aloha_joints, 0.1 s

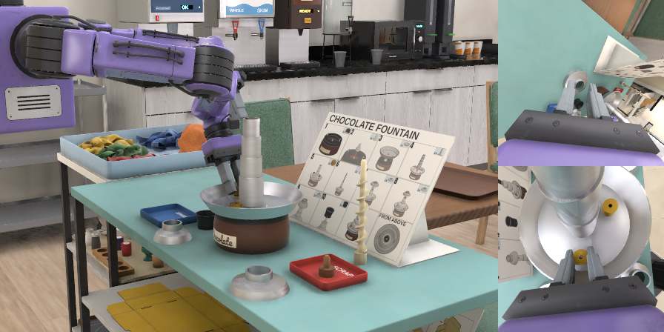R joints 82 30 74 94 -72 -120 12, 496 -193 118, 6 -50 -86, -99 -12 0, 25. L joints 90 22 79 46 -31 -77 -133, 684 111 229, 9 -53 -84, 15 -83 54, 26. Torso joints 822. Base. Camera -310 -1543 537, 51 83 -23, 85 -53 0
[1.565, 0.382, 1.374, 0.804, -0.540, -1.346, -2.321, 0.27, 1.438, 0.521, 1.288, 1.639, -1.261, -2.092, 0.208, 0.27, 0.822, 0.000, 0.000, 0.000]

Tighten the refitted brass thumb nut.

[1.560, 0.380, 1.374, 0.800, -0.540, -1.344, -2.326, 0.27, 1.468, 0.418, 1.250, 1.352, -0.917, -2.118, 0.615, 0.16, 0.824, 0.000, 0.000, 0.000]
